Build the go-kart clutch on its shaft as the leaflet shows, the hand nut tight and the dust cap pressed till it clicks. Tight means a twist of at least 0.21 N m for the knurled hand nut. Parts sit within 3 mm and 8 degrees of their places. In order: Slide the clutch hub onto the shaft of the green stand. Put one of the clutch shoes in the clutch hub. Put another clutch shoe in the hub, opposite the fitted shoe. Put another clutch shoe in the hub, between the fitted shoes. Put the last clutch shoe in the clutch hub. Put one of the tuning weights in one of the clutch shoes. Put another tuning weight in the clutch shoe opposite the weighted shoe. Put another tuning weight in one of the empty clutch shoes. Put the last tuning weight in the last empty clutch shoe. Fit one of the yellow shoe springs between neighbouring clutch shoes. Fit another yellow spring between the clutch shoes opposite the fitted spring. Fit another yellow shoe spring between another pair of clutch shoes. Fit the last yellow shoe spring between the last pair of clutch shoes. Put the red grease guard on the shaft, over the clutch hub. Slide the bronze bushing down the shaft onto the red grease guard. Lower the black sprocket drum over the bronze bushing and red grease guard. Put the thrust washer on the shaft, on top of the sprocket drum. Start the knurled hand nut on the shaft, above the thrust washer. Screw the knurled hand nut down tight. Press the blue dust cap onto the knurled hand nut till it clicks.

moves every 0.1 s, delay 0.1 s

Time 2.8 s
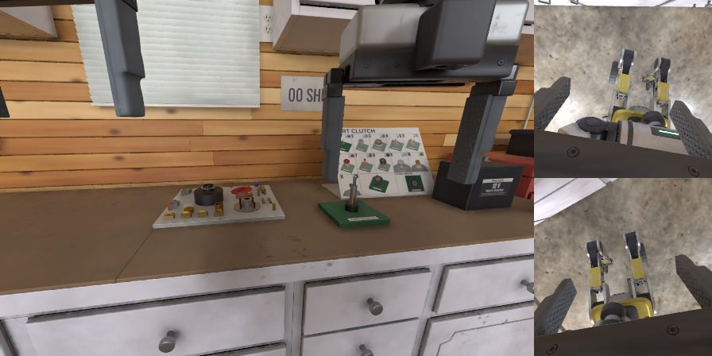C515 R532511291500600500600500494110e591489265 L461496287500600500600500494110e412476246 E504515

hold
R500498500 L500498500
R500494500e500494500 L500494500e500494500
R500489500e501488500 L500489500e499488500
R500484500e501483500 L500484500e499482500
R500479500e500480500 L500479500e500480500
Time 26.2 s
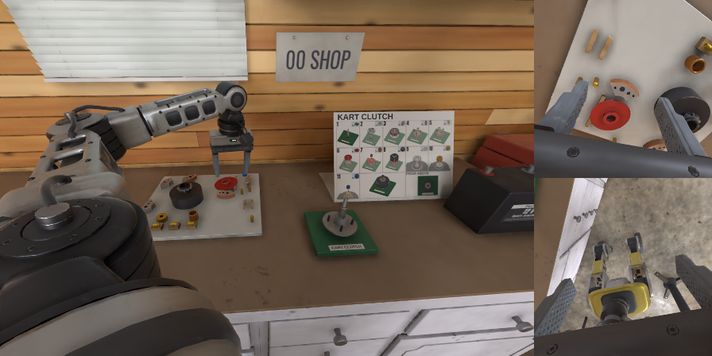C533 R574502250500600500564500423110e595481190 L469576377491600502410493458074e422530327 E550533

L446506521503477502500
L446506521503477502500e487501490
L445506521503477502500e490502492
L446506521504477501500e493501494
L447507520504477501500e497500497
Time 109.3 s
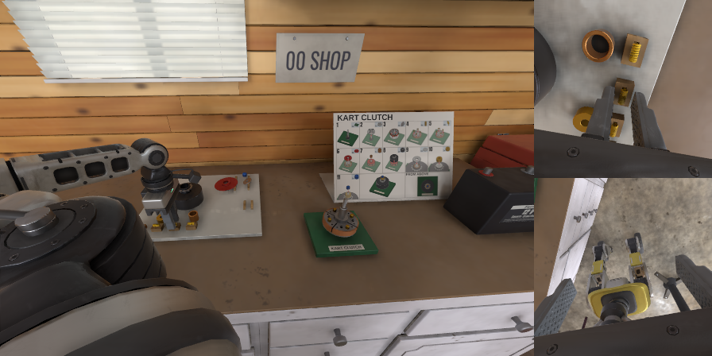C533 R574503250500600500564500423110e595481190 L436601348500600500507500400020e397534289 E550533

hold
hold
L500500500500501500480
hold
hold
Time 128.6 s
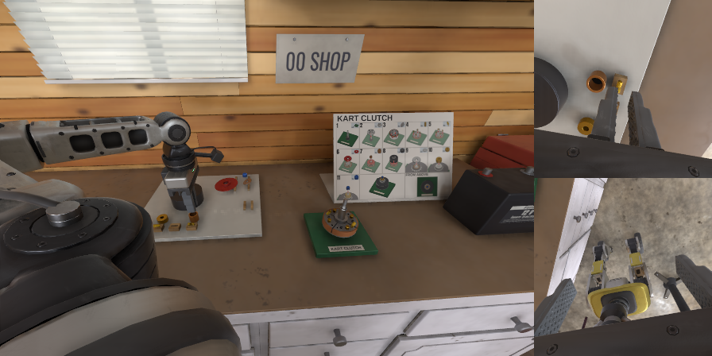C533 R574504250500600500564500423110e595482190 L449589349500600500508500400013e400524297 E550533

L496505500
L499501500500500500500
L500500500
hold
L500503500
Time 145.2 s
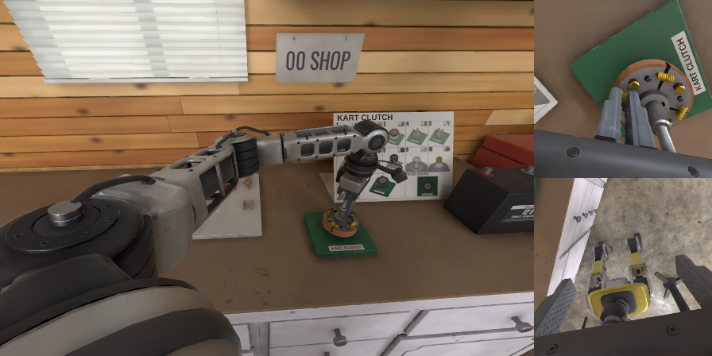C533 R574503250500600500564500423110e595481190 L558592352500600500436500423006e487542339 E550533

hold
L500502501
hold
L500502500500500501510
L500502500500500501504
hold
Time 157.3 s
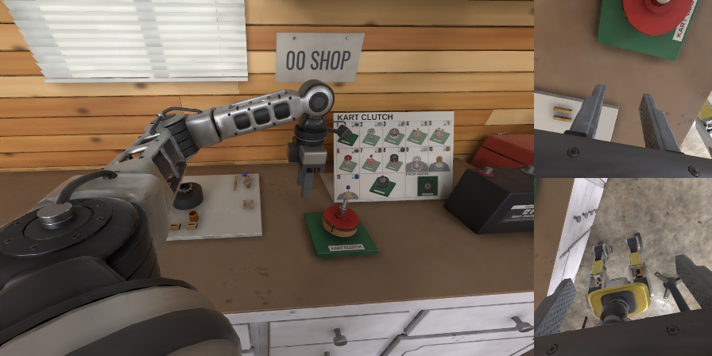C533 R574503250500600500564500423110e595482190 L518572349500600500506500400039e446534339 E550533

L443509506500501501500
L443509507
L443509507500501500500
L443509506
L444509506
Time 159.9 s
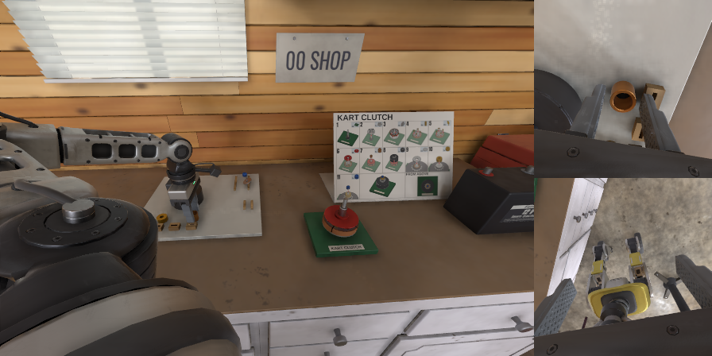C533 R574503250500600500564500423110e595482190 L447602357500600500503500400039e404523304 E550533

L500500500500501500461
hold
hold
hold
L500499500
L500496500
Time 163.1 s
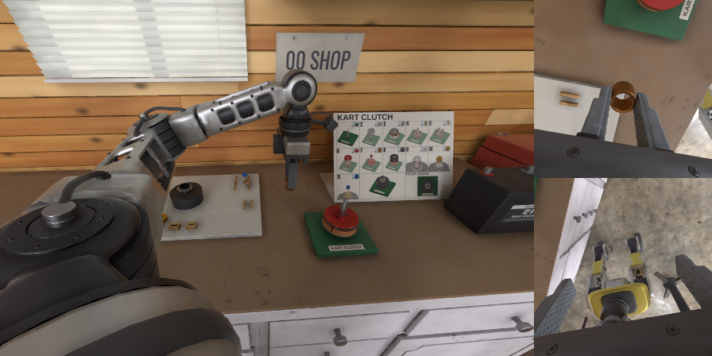C533 R574503250500600500564500423110e595482190 L523566349499600499506499400025e458533342 E550533

Re501499499 L553498494501499499500e548488503
L550502494e543489499
L544508495
L529519497
L514528499
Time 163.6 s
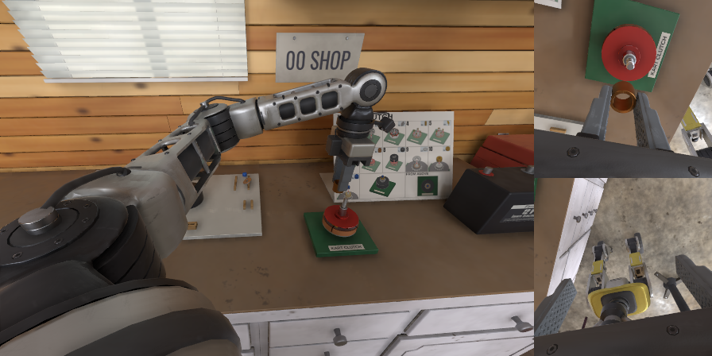C533 R574503250500600500564500423110e595481190 L549568346500600500507500400025e480531342 E550533

L504526500
L501518500
L500509500
hold
hold
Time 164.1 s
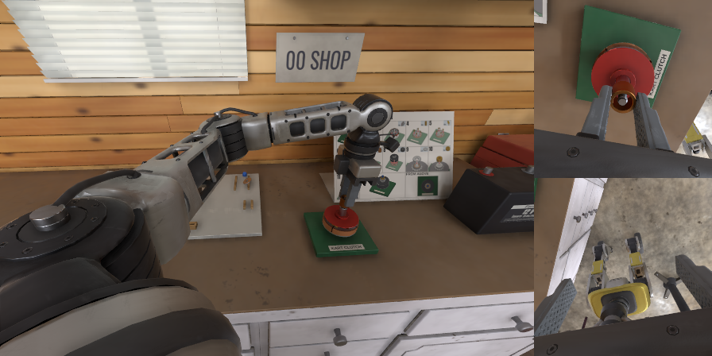C533 R574503250500600500564500423110e595481190 L552578345500600500507500400025e481534341 E550533

hold
L499502500
L499504500
L500506500
L500508500
L500511500
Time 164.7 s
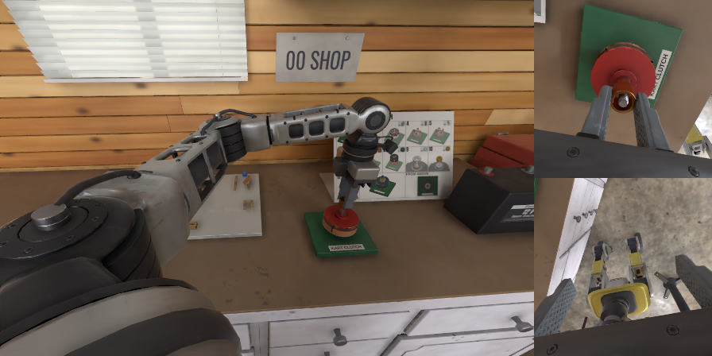C533 R574503250500600500564500423110e595481190 L552580345500600500507500400025e480536341 E550533

L500512500
L500510500
L500508500
hold
hold
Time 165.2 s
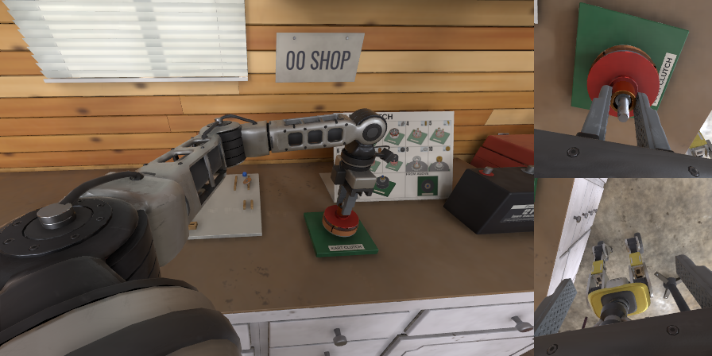C533 R574503250500600500564500423110e595481190 L552585345500600500507500400025e480538341 E550533

L499501500500500500510
L499501500500500500505
hold
hold
L501498500
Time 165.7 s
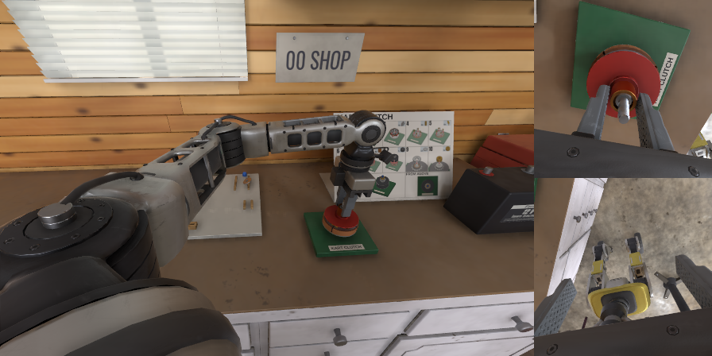C533 R574503250500600500564500423110e595481190 L551585345500600500507500400030e480538341 E550533

L501492500
L500484500
L496472501
L489464503500500500540
L471470509500500500540e475485504
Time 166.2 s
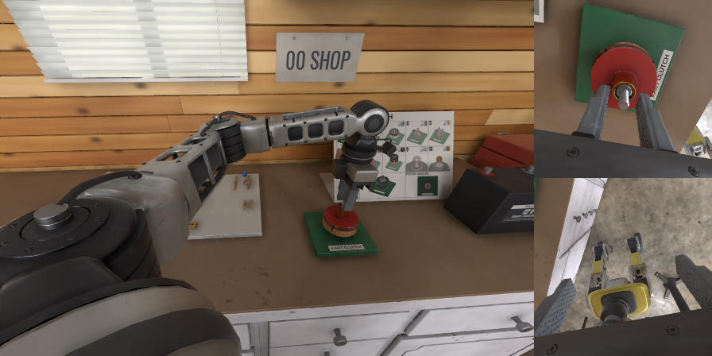C533 R574503250500600500564500423110e595481190 L550576346500600500507500400030e479533342 E550533

L453483514500500500540
L444494517500500500540
L442501517500501501532
L441505517
L441506518
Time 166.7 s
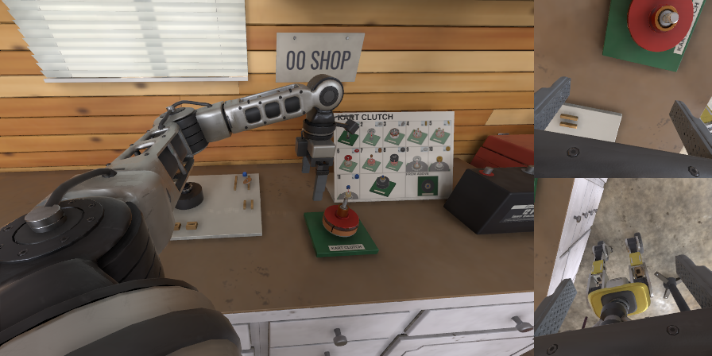C533 R574503250500600500564500423110e595481190 L523570354500600501506501400110e451532340 E550533

L441506518499501500500
L442506517
L442506517
L441506517
L441506518
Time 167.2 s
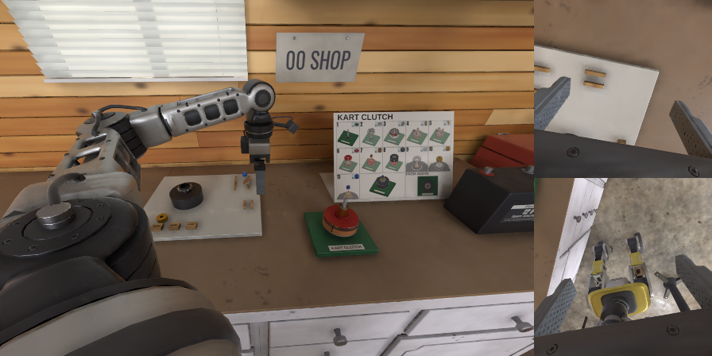C533 R574503250500600500564500423110e595481190 L491573363500600500505500400110e426531329 E550533

L441506518500501501500
L442506517
L442506517e477497478
L443507517e482499481
L446509517500501500500e487499485
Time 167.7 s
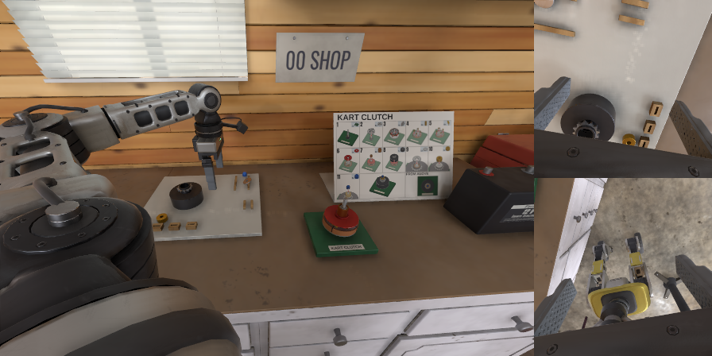C533 R574503250500600500564500423110e595481190 L458577373500600500504500400110e412528317 E550533

L450512515
L455514513
L468515509
L483514505
L494509502
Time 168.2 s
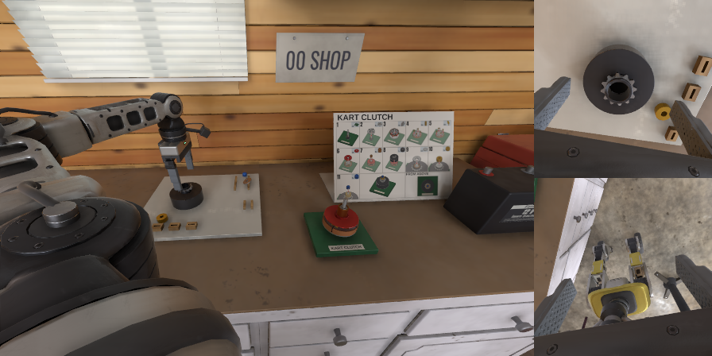C533 R574503250500600500564500423110e595482190 L436584380500600499503499400110e409528313 E550533

hold
L500500500
hold
L500501500
L500506500
L500511500
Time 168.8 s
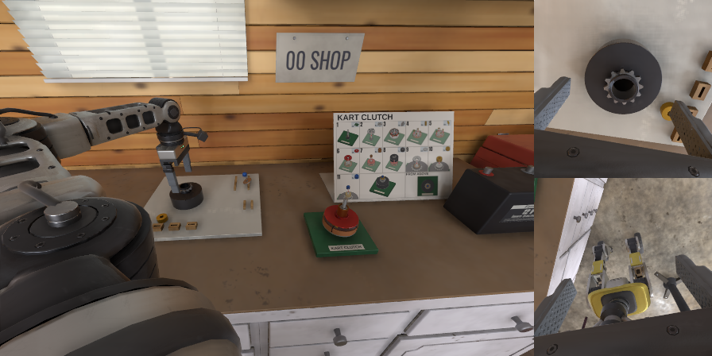C533 R574503250500600500564500423110e595481190 L435586380500600500503500400110e409528313 E550533

L500515500
L500517500
L500517500
L500517500
L500516500
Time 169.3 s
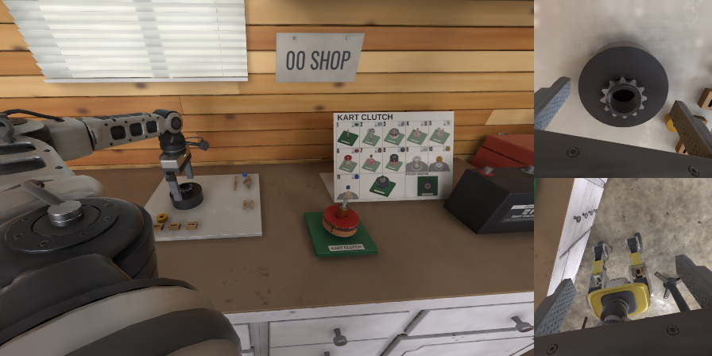C533 R574503250500600500564500423110e595481190 L435594380500600500503500400110e409528314 E550533

L500513500
L500507500
L501502500
L500501500
hold
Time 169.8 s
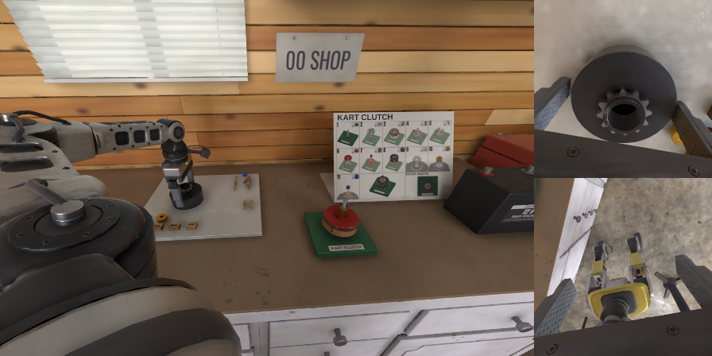C533 R574503250500600500564500423110e595481190 L435599380500600500503500400110e410528314 E550533

L500500500
L500500500500500500460
L500500500500500500460
L500500500500500500460
L500500500500500500490
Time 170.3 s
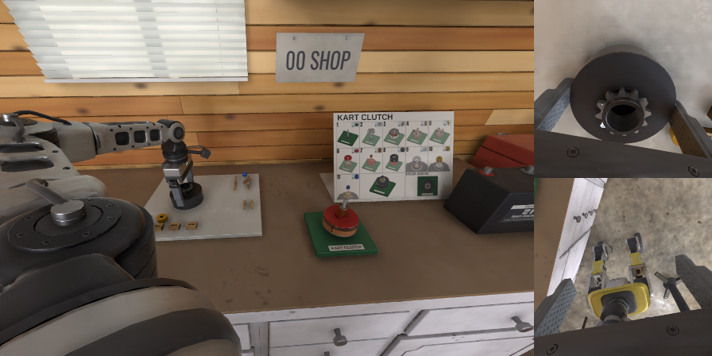C533 R574503250500600500564500423110e595481190 L435599380500600500503500400101e410528314 E550533

L500499500500500500490
L500496500500500500490
L500491500
L500484500
L501481500
L501481500
L500485500
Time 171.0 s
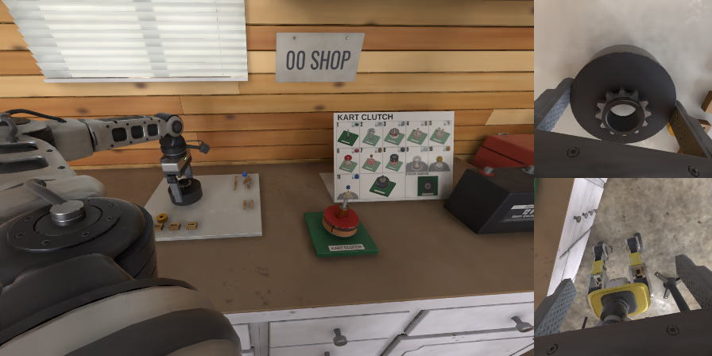C533 R574503250500600500564500423110e595481190 L435593380500600500503500400101e409527313 E550533

L500491500
hold
hold
hold
L500490500
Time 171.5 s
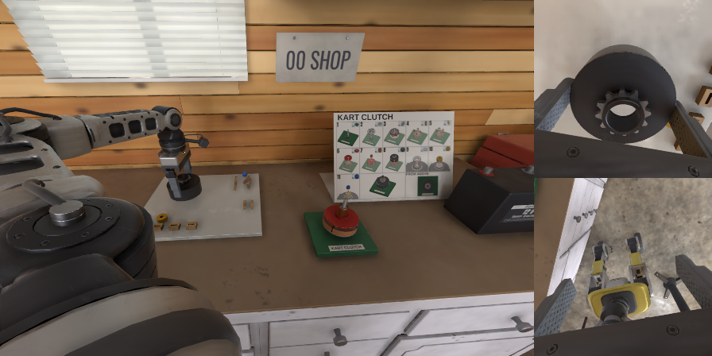C533 R574503250500600500564500423110e595481190 L435591380500600500503500400101e409527313 E550533

L501479499e498504498
L509467496
L520460494
L535464490
L548474486
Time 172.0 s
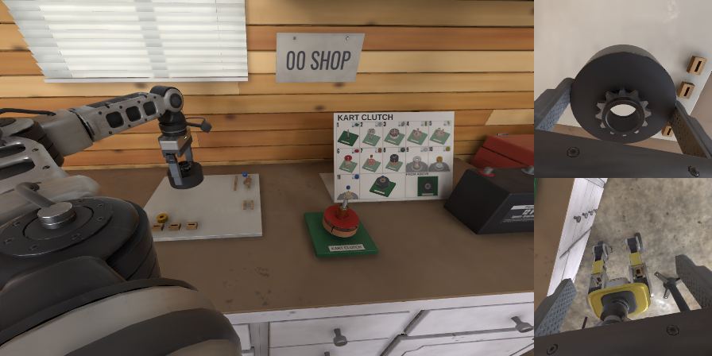C533 R574503250500600500564500423110e595482190 L443575377500600500503500400101e410528314 E550533

L555484483500500500500
L558489483500499500500
L558492483
L558492482
L558492482
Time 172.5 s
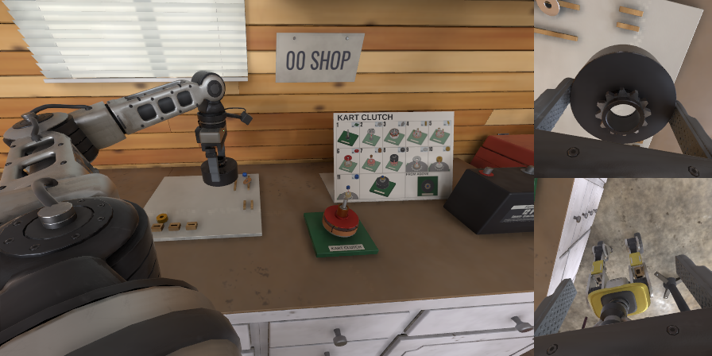C533 R574503250500600500564500423110e595481190 L474569368499600500504500400101e420529324 E550533

L558493482500499500500
L558493483
L558492483
Re500500501 L558492483e545500521
L558492482
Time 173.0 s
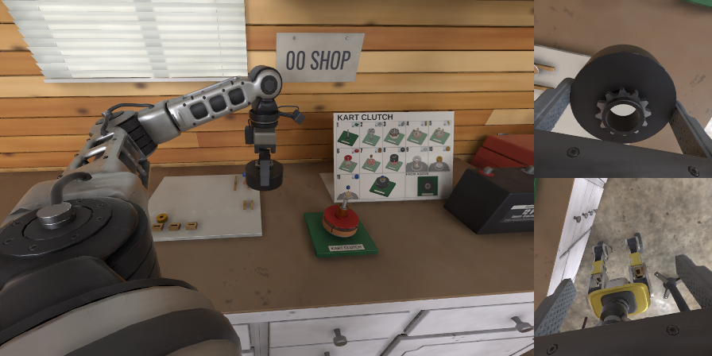C533 R574503250500600500564500423110e595482190 L506566359499600500505500400101e441531337 E550533

L557492482500499500500
L556493483
Re500500501 L555495484e549493506
L552497484e545488502
L549500485e544492499
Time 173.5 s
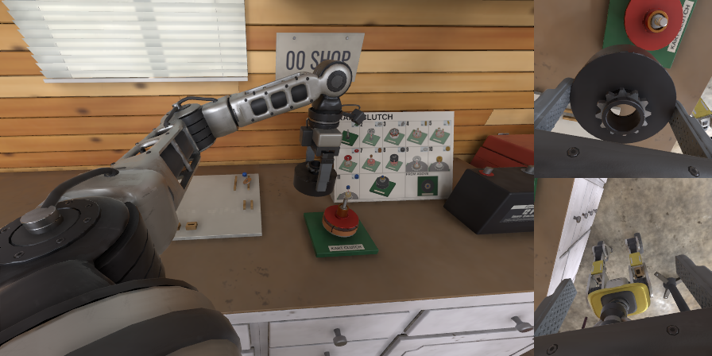C533 R574503250500600500564500423110e595482190 L537563349498600500506500400101e469528342 E550533

L544506487e541500497
L530518491500499500500e526507497
L516528495e511510498
L506533498e501512500
L501532500
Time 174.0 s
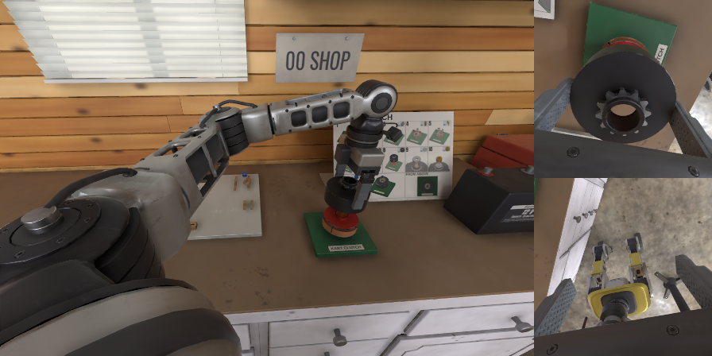C533 R574503250500600500564500423110e595482190 L551574345498600500507500400101e481531341 E550533

L499525500
L499516500
L499507500
hold
hold
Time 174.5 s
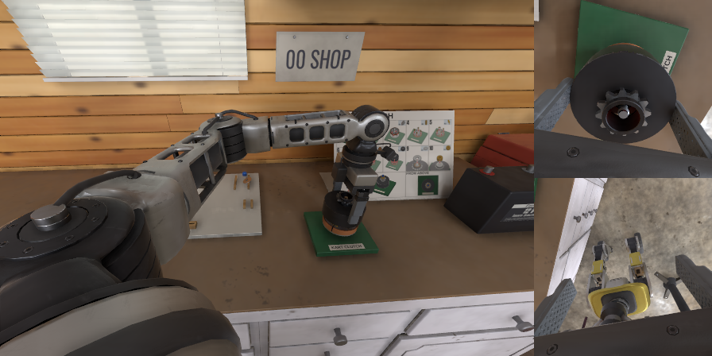C533 R574502250500600500564500423110e595481190 L551583345498600500507500400101e480535341 E550533

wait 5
L500500499
L500502499500500499500
L500504499
L500504500
L500503500
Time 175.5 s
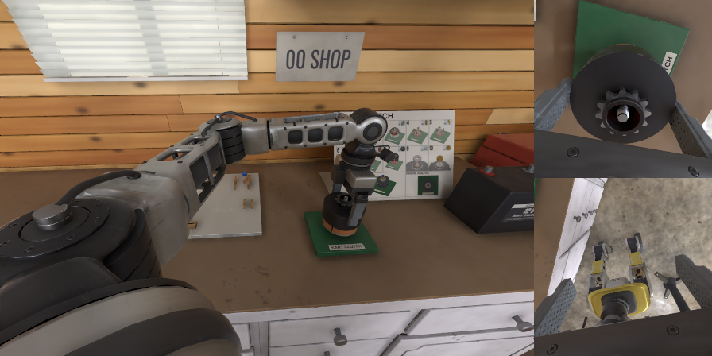C533 R574502250500600500564500423110e595481190 L551585345499600499507500400101e480536341 E550533

L500503500
hold
hold
hold
L500504499
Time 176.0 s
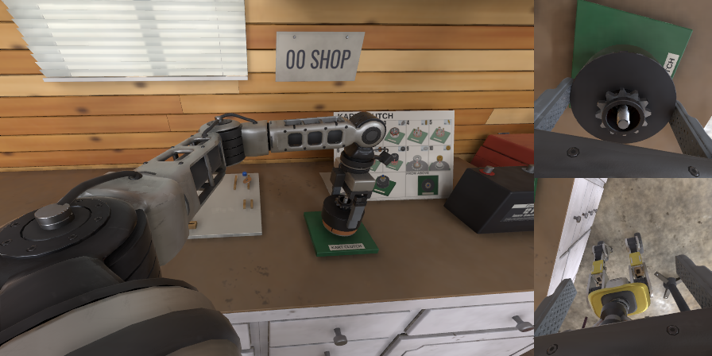C533 R574502250500600500564500423110e595481190 L551586345499600500507500400101e480537341 E550533

L500511500
L500512500
L500508499
L500503499
hold
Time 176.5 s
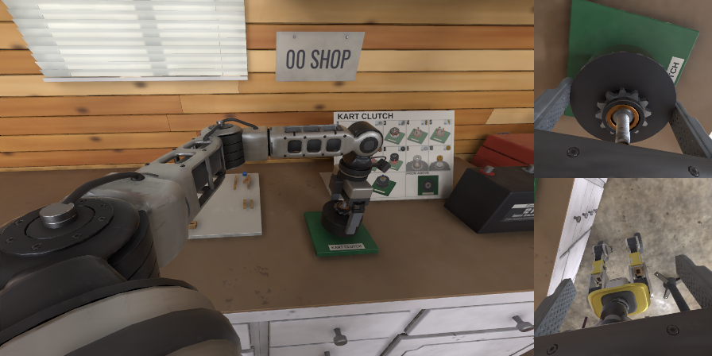C533 R574502250500600500564500423110e595481190 L551591345499600500507500400101e480539341 E550533

hold
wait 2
L499501500500500500510
L499501500500500500505
hold
L500500500
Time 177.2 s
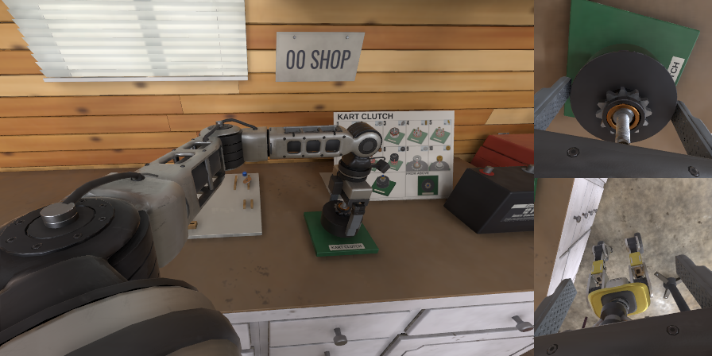C533 R574502250500600500564500423110e595481190 L551591345500600500507500400106e479539341 E550533

L500496500
L500489500
L500478500
L501466500
L495459504
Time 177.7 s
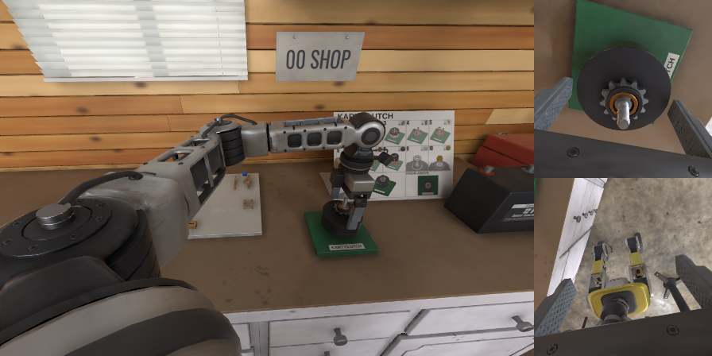C533 R574502250500600500564500423110e595481190 L551582345500600500507500400106e480535341 E550533

L486460512500501498500e486480503
L475471523500501495460e470487504
L464488532500500493460e457497502
L458501537500500492460
L457506538501501492483
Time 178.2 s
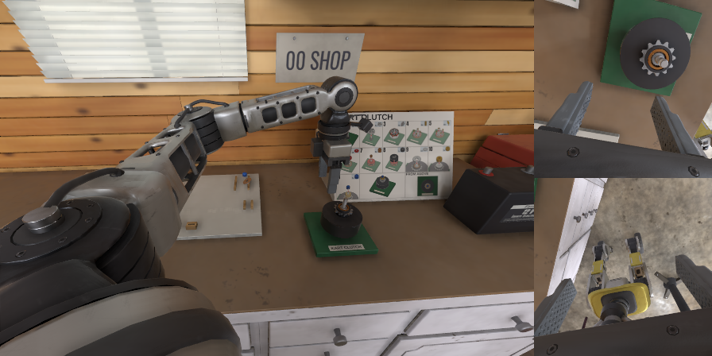C533 R574503250500600500564500423110e595482190 L536571359510600500506499400061e462532342 E550533

L457509538501501492500
L457509538501500492500
L457510539500500492500
L457510539501501492500
L457510538501501492500
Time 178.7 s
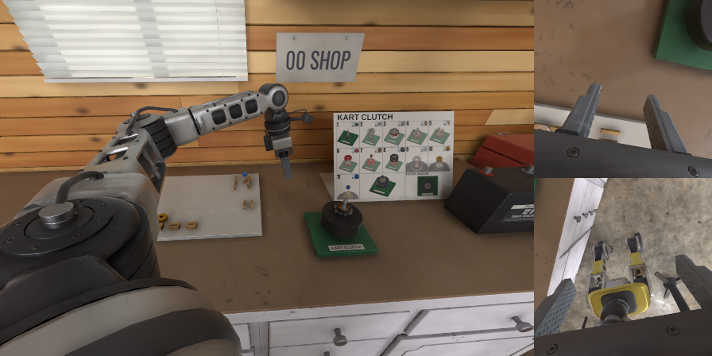C533 R574503250500600500564500423110e595482190 L512576380525597501505500400048e441534337 E550533

L458510537501501492500
L459511537501500492500
L460513535501500492500
L464516532501500493500
L468520529501500494500
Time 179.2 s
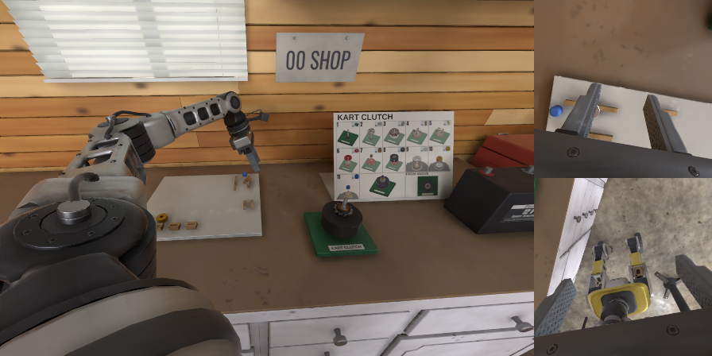C533 R574503250500600500564500423110e595482190 L490583399539592502504500400048e435535335 E550533

L476522522501501496500
L486520512501501498500e506502503
L494514505
hold
hold
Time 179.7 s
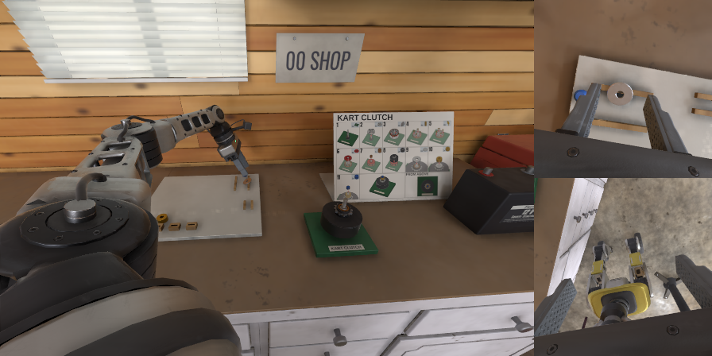C533 R574503250500600500564500423110e595482190 L483591406543590502503501400048e438537336 E550533

hold
L500500500
L500504500500499499500
L501510500499498499500
L501516500499498499500
L501520500500498499500
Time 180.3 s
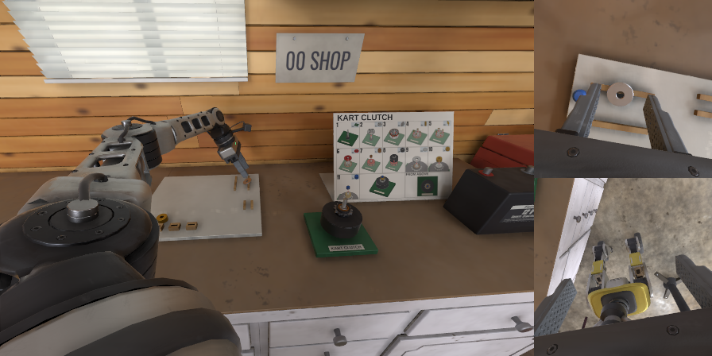C533 R574503250500600500564500423110e595482190 L483594406544590502505500400048e438538336 E550533

L499520500500498499500
L500517500
L500512500
hold
L500501500
